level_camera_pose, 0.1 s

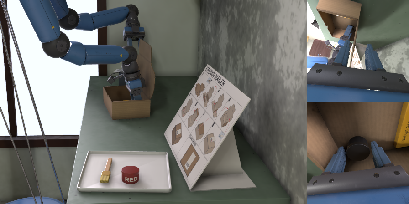R -55 561 1719, 17 98 5, -26 0 97, 61. L -71 378 1972, 15 73 -67, 96 4 26, 38. Base. Camera 593, 1 30 95, 100 -2 0
R486640680517598505474500597061 L482594743515573433596504526038 B500500500

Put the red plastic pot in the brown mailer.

R486630679517598504474500597061
